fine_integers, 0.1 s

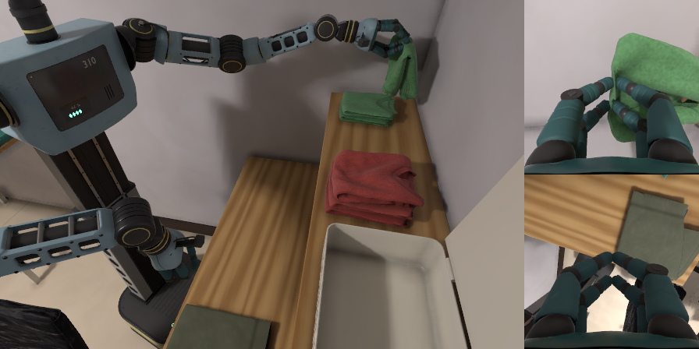R 475 -140 305, 8 24 -97, 52 -84 -17, 0, tips 19 -5 130, 19 8 130, -19 7 130, -19 -6 130. L 741 596 621, 96 26 -12, -12 -3 -99, 0, tips 19 12 130, 19 -4 131, -19 -8 132, -19 7 132. Base. Camera 835 -356 921, -39 63 -67, 87 49 -5
47519,-14028,30492,-28167,-7821,-2022,0,1871,-541,13023,1857,792,13030,-1857,712,13039,-1857,-619,13038,74135,59621,62148,-14236,10896,-9604,0,1940,1202,12994,1857,-387,13120,-1857,-817,13236,-1857,719,13167,0,0,0

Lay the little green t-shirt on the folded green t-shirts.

47528,-14052,30484,-28156,-7817,-2022,0,1872,-332,12911,1857,448,12852,-1857,337,12891,-1857,-223,12925,74734,59869,60352,-14226,10903,-9599,0,1826,-1298,11619,1857,3226,10142,-1857,3218,10073,-1857,-3205,10089,1,3,-5
